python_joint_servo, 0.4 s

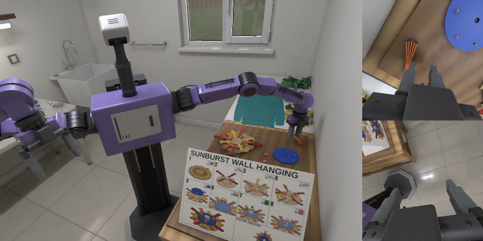R joints 149 69 72 117 -17 -118 51, 396 -244 405, 24 20 -95, 64 -77 0, 94. L joints 126 59 -56 51 46 -74 -80, 222 805 62, -1 -2 -100, -27 -96 3, 30. Torso joints 712. Base. Camera 943 -29 791, -82 23 -52, 32 94 -9
right.servo_j([2.607, 1.211, 1.251, 2.041, -0.303, -2.064, 0.890])
right.gripper.move(0.094)
left.servo_j([2.196, 1.026, -0.973, 0.890, 0.807, -1.284, -1.397])
left.gripper.move(0.030)
torso.move(0.712)
base.move(0.000, 0.000, 0.000)

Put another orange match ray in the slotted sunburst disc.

left.servo_j([1.919, 1.173, -0.674, 0.545, 0.773, -1.413, -1.301])
